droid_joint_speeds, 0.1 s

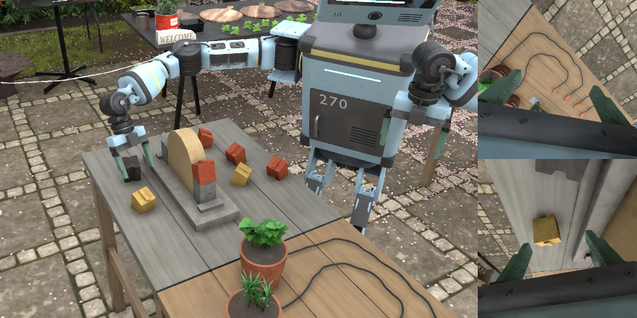R joints 105 62 -103 55 -56 75 94, 536 -521 951, 12 40 -91, -95 31 1, 86. L joints 120 41 -72 96 104 -115 60, 459 223 1219, 0 0 -100, 0 100 0, 110. Torso joints 476. Base. Camera 1465 262 1771, -76 -36 -55, -45 89 3

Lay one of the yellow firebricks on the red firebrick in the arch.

[-0.21, -0.48, 0.09, -0.58, 0.15, 0.04, -0.25, 0.22, 0.00, 0.00, 0.00, 0.01, 0.01, 0.00, 0.01, 0.00, 0.000, 0.000, 0.000, 0.00]
